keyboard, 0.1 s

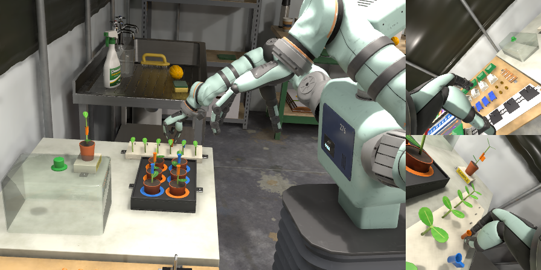R -66 663 1467, 0 100 0, -100 0 0, 0, tips 13 31 104, 14 44 106, 5 37 56. L 89 270 670, 0 100 0, 99 0 13, 81, tips 13 10 103, 18 -89 104, 3 -90 105. Base. Camera 704, 3 40 92, 100 -7 0

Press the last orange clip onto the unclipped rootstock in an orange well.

R> r8
